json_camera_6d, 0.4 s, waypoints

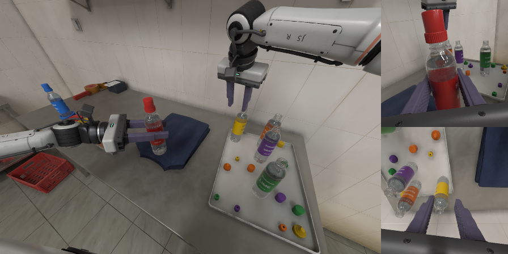R 179 -84 483, 24 54 81, -76 -42 50, 44. L -92 7 438, 95 -5 32, 28 62 -74, 50. Base. Head 14 40. Camera 505, 0 -76 -64
{"right": {"position": [0.179, -0.084, 0.483], "rotation": [-0.605, 0.735, -0.308, -0.760, -0.417, 0.498], "gripper": 0.044}, "left": {"position": [-0.092, 0.007, 0.438], "rotation": [0.161, -0.784, -0.600, 0.276, 0.619, -0.736], "gripper": 0.050}, "base": [0.000, 0.000, 0.000], "head": [0.240, 0.700]}

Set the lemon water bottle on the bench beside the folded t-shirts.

{"right": {"position": [0.237, -0.106, 0.543], "rotation": [-0.599, 0.742, -0.303, -0.766, -0.419, 0.488], "gripper": 0.044}, "left": {"position": [-0.192, -0.045, 0.499], "rotation": [0.137, -0.816, -0.562, 0.571, 0.528, -0.628], "gripper": 0.046}, "base": [0.000, 0.000, -0.001], "head": [0.242, 0.700]}
